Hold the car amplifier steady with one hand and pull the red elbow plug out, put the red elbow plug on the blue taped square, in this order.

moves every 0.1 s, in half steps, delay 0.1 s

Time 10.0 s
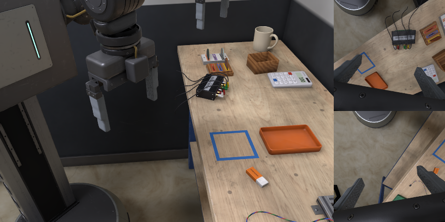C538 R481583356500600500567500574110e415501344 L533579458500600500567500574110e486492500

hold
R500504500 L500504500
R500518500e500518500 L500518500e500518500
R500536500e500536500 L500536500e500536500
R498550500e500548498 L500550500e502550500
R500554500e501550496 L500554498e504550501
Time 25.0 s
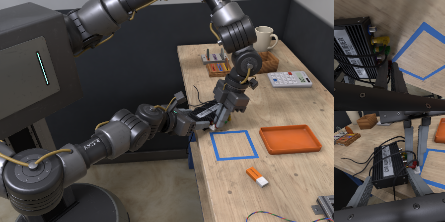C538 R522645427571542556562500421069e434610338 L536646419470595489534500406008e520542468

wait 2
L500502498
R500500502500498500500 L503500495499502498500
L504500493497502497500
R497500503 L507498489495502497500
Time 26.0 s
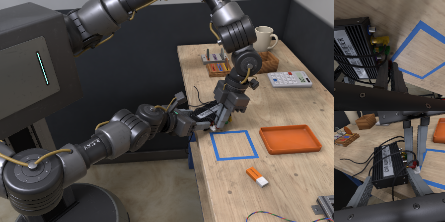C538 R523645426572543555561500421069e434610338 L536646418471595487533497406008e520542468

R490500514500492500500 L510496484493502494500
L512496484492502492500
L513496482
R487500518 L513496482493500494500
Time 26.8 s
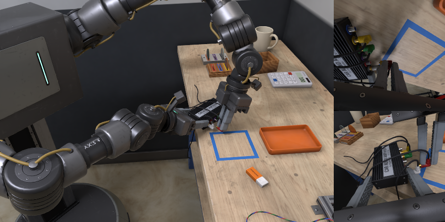C538 R522645428569543558564500423069e434609338 L538646414475595483531491405009e520542469

L506500491498502500500
L504500491
L501500494499500498500
L500498498
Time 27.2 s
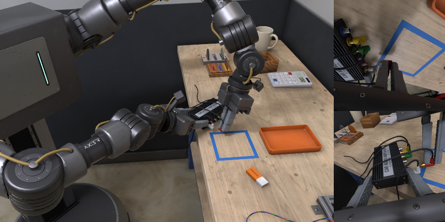C538 R522645428569543558564500423069e434609338 L539646413475595482530490405008e520543468

hold
hold
L500500500
hold
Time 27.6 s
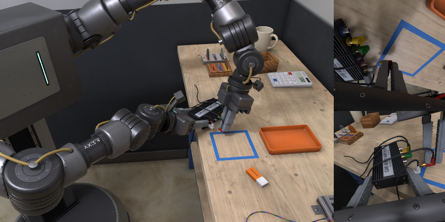C538 R521645428569543558564500423069e434609338 L539646413475595482530490405008e520543468

hold
L500500500
hold
hold
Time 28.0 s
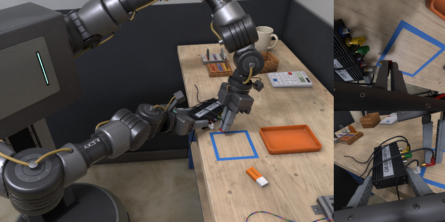C538 R521645428569543558564500423069e434609338 L540646413475595482530490405008e520543468

hold
hold
R500500500 L500496500
R503500495500502500500 L500478498500496500500
R508500492500506500514 L503454497500494500500
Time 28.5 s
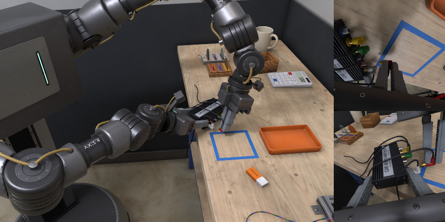C538 R521645428569543558564500423069e434609338 L540645413475595482530490405008e520542468

R509500490 L503432495501486502500
L501422494501478502500
L501422494501470502500
R496496499 L499424498503466503500
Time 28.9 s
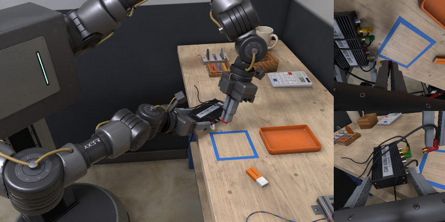C538 R523646427571543556562500422083e434609338 L540632412477595479541490409008e516535473

R484488490 L498426500503462503500
R467480475 L499426498503462503500
R448472460 L499426496501462502500
R433466455 L499426496503462503500
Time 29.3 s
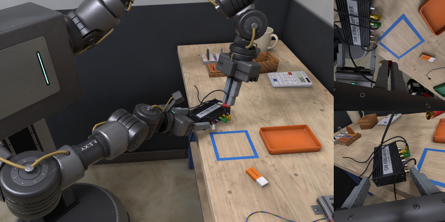C538 R520644425571543556562500422083e433609335 L540619412480595476561493421008e512531477

R418464457 L499428498503462505500
R409466461 L499434496503462505500
R404468464 L498448493501462502500
R404470464 L497460487501462502500
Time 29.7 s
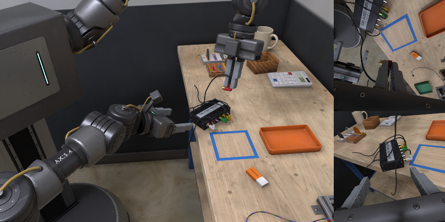C538 R504637417571543556562500421083e427606320 L540605411485595473579496439008e508526480

R411472468 L498472485503462503500
R420474472 L498482481503462503500
R439480479 L497488481503462503500
R456486485 L495488480501462502500
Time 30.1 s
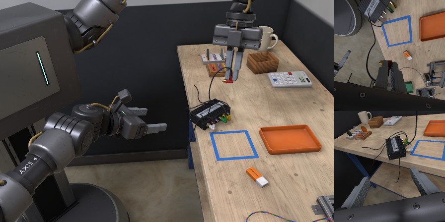C538 R487631410571542556562500421083e420603309 L540599408491595472593498462008e506524480

R475492492 L496486483501462502500
L496486483501462502500
L496488483501464502500
L496488483501468502500
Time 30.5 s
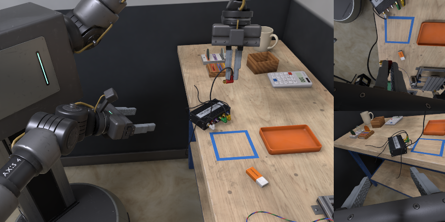C538 R481629408571543556562500421083e418602305 L539596404497596471600500491008e506522479

L497490487501474502500
L498492491501480502500
hold
L500500498
